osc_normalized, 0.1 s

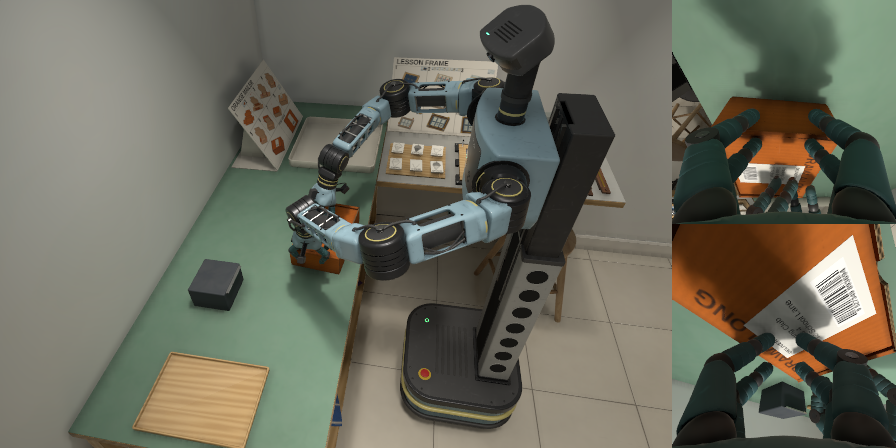R 542 15 96, 25 24 -94, -72 70 -2, 20, tips 19 -17 130, 19 20 131, -19 20 131, -19 -20 131. L 529 132 79, 2 -26 -97, 100 -1 3, 50, tips 19 33 131, 19 -33 131, -19 -33 131, -19 32 130. Base. Camera 271 984 1027, 15 -71 -68, -98 -18 -3

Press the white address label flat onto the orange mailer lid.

[0.000, 0.000, 0.000, 0.000, 0.000, 0.000, 0.58, 0.000, 0.000, 0.000, 0.000, 0.000, 0.000, 0.000, 0.000, 0.000, 0.000, 0.000, 0.000, 0.000, 0.000, 0.000, 0.000, 0.000, 0.000, 0.11, 0.000, 0.000, 0.000, 0.000, 0.000, 0.000, 0.000, 0.000, 0.000, 0.000, 0.006, 0.000, 0.000, 0.000, 0.000]
